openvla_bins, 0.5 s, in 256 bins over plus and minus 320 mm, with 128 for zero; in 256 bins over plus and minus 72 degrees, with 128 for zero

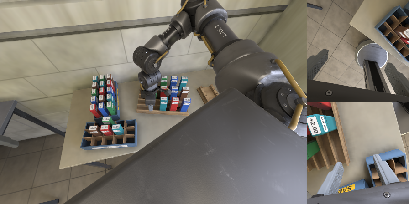R -15 11 656, 0 54 84, 0 84 -54, 58. L -488 159 352, 0 54 84, 82 -48 31, 110. Base. Head -35 57. Camera 1619, 0 -54 -84

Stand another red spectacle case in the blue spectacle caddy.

175 110 146 128 131 131 136 128 128 128 128 128 128 255 128 128 128 128 128
